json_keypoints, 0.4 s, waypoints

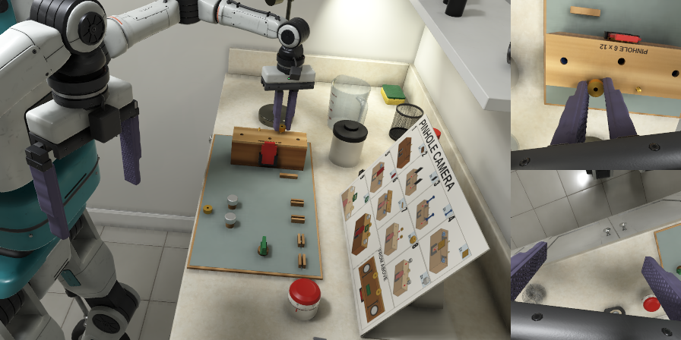R 312 -195 332, 0 0 -100, 29 96 0, 128. L 481 451 112, 0 0 -100, -90 -44 0, 20. Base. Camera 612 -649 789, -14 79 -60, 97 23 8
{"right": {"points": [312.5, -195.3, 451.8, 290.7, -265.8, 331.7, 333.8, -124.3, 331.9]}, "left": {"points": [480.4, 450.8, 232.2, 462.3, 442.3, 112.1, 498.7, 459.9, 112.2]}, "base": [0.0, 0.0, 0.000]}

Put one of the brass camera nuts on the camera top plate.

{"right": {"points": [312.6, -195.2, 451.8, 290.7, -265.7, 331.7, 333.8, -124.1, 331.9]}, "left": {"points": [480.9, 450.9, 228.4, 471.6, 446.7, 108.4, 489.6, 455.4, 108.4]}, "base": [-0.5, 0.0, 0.000]}
